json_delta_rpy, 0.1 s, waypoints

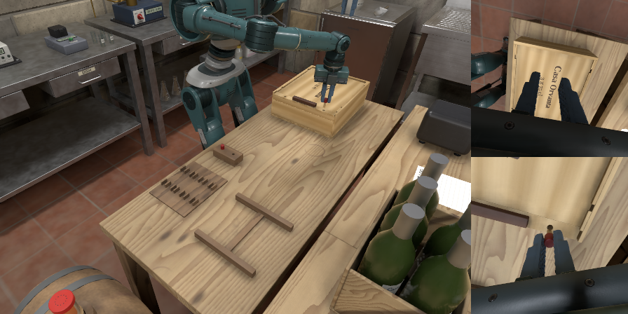R 478 22 954, -1 0 -100, 86 51 -1, 13. L 358 359 1167, -1 0 -100, 100 -1 -1, 26. Base. Camera 891 -1002 1537, -49 60 -63, 77 64 0

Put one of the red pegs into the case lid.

{"right": {"position": {"x": 0.3, "y": -0.8, "z": -9.8}, "rotation": {"roll": 0.1, "pitch": -0.3, "yaw": 0.0}, "grip": 0.00}, "left": {"position": {"x": 0.3, "y": 0.5, "z": -0.8}, "rotation": {"roll": -0.1, "pitch": 0.0, "yaw": -0.1}}, "base": {"forward": 0.4, "left": 0.2, "turn_left": 0.0}}
